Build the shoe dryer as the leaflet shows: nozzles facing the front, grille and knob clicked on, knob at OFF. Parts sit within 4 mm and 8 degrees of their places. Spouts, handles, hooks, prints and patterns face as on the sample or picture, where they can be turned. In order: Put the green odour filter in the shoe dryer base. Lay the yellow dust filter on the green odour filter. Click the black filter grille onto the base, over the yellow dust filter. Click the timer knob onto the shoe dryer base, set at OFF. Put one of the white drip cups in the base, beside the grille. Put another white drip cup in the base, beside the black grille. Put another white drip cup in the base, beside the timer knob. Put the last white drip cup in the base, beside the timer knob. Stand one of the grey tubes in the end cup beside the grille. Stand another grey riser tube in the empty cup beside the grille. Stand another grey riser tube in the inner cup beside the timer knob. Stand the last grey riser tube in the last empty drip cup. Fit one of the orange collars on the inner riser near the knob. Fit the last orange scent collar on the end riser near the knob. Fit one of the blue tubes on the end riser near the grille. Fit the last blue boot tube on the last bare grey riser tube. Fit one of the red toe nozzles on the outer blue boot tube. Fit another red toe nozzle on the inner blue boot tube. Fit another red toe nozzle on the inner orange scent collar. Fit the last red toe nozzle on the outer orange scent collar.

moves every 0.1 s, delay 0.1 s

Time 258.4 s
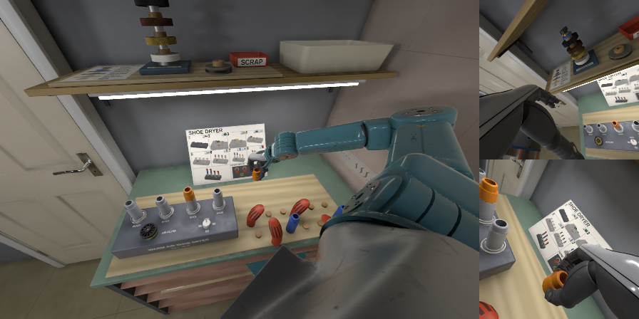C540 R512615366500600500435500576030t515523624i521568625m504568625e595546327 L453485312500600500567500426096t515512623i521394624m504394625e453483240

R444484475500473500500
R448485477500475500500
R453486479500478500500
R461489483500482501500
R470491486500485501500
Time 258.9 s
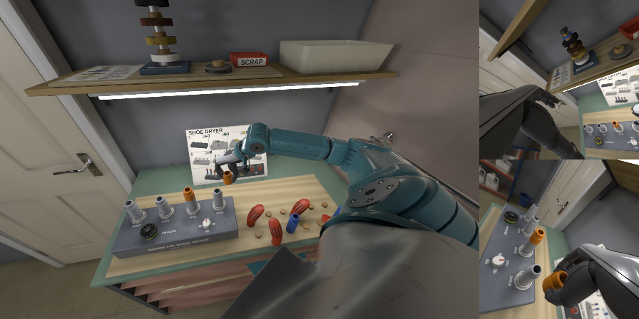C540 R485607354500600500409500542030t515523624i521568625m504568625e578567332 L453485312500600500567500426096t515512623i521394624m504394625e453483240

R479494490500489500500
R486496493500493500500
R493498497
hold
hold
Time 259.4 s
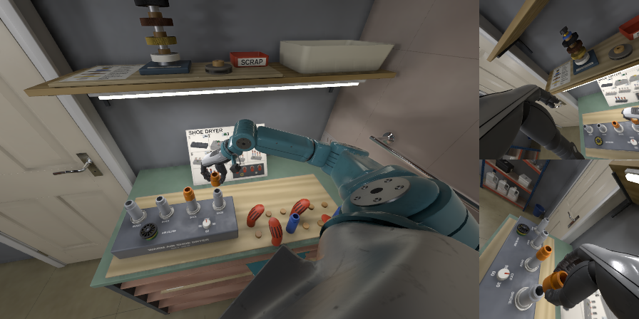C540 R478605350500600500405500531030t515523624i521568625m504568625e572570334 L453485312500600500567500426096t515512623i521394624m504394625e453483240

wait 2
R500508500499500501500t501521495i500488497m500492498
R500515500498500501500t502529491i500483495m500490497
R501519499498500500500i499482494m500489496
R500518499498500500500t503530490i499481494m501488496
R500515499
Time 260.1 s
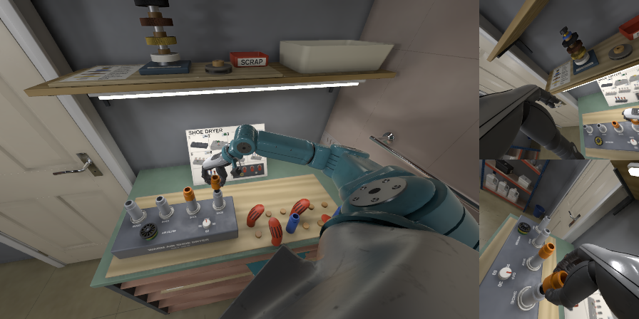C540 R478610350499600498405500531029t515524624i521567625m504568625e573571333 L453485312500600500567500426096t515512623i521394624m504394625e453483240

R500511500
R500508500
R500507500
R500507500
R500508500
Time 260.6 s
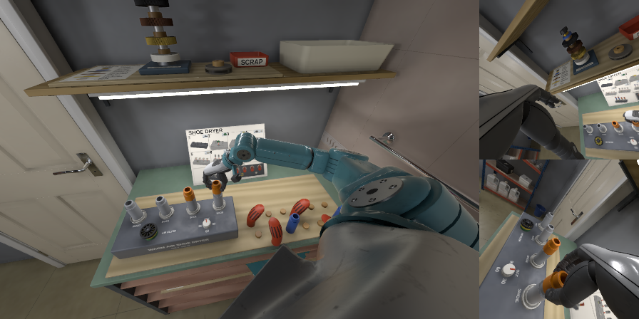C540 R478616350499600497405500531029t515524624i521567625m504568625e573573332 L453485312500600500567500426096t515512623i521394624m504394625e453483240

R500510500500500500500
R500512500
R501514500
R501515500
R501517500
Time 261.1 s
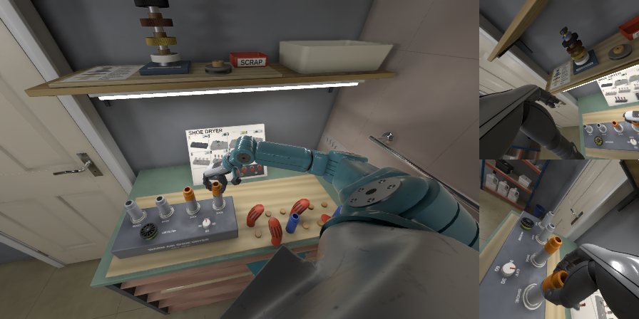C540 R478619351498600498405499531029t516523624i521567625m504568625e573574332 L453485312500600500567500426096t515512623i521394624m504394625e453483240

R501518500
R501516500
R501514499
hold
hold
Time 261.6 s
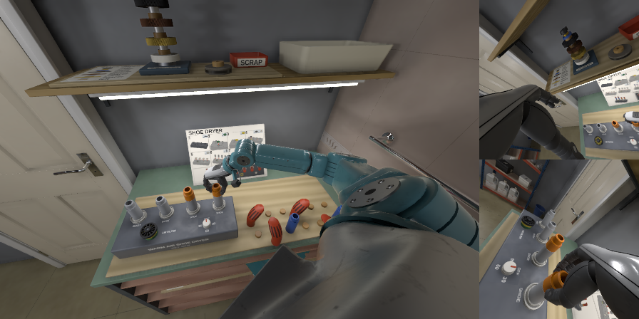C540 R478621351498600498405499531029t516523624i521566625m504567625e572575332 L453485312500600500567500426096t515512623i521394624m504394625e452483241

R502506499t501524493i499487496m500492497
R502500499t500508498i500495499m500497499
R501499500t500499500i501500500m501500500
Rt500498500i500501500m500501500
Rt500498500i500502500m500502500
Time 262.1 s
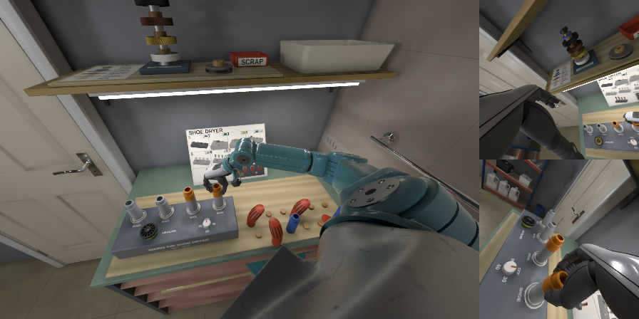C540 R478620350499600497405500531033t516521624i522568625m505569625e573575331 L453485312500600500567500426096t515512623i521394624m504394625e453483240

R501499499t500498500i499502500m500502500
R500493500t500495500i500505500m500505500
R500485500t500491500i500512500m500512500
R501473500t500487500i500517500m500517500
R504465499500498500500i500513500m500512500
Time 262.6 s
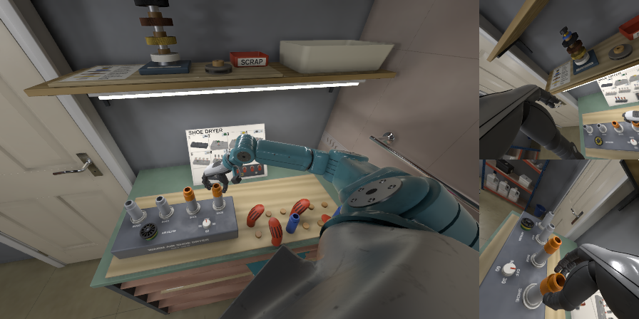C540 R479614350499600497405500531053t516512624i521580625m504581625e573573332 L453485312500600500567500426096t515512623i521394624m504394625e453483240

R517462496500488501500t500494500
R533468493501477501500i500501500
R547489489501471500500
R555512487500470500500
R558524487500474501500
